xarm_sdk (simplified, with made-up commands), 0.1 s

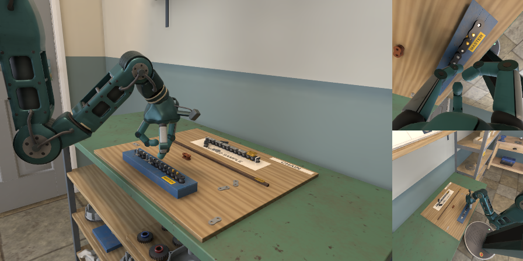R 351 -69 90, 0 0 -100, -100 -5 0, 11, tips 0 5 151, 16 9 116, -16 9 115. Base. Camera -4 -648 368, 60 74 -30, 78 -62 3
arm.set_servo_cartesian([350.8, -69.5, 89.8, 179.9, 0.0, -87.4])
arm.set_gripper_position(62)
arm.move_thumb(0.0, 4.9, 150.9)
arm.move_index(15.7, 9.0, 116.0)
arm.move_middle(-15.7, 9.1, 115.3)
base.move(0.0, 0.0, 0.0)

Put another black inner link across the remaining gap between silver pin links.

arm.set_gripper_position(56)
arm.move_thumb(0.0, -0.2, 152.7)
arm.move_index(16.5, 10.0, 113.4)
arm.move_middle(-17.4, 9.9, 113.2)
base.move(-0.1, 0.0, 0.0)
